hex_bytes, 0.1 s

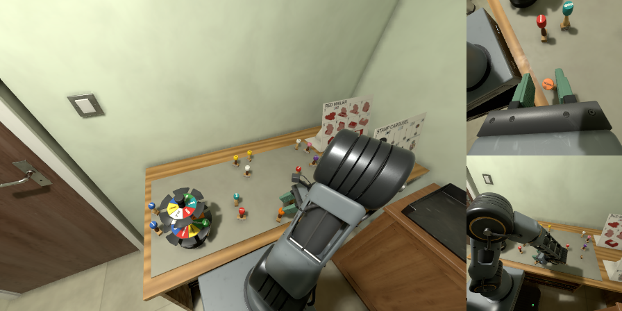R 202 550 337, -76 65 -1, -1 0 100, 38. Base. Camera 674, 0 66 75, 100 0 0

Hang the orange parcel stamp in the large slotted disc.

7CA7FF84A8148047F197C800800800
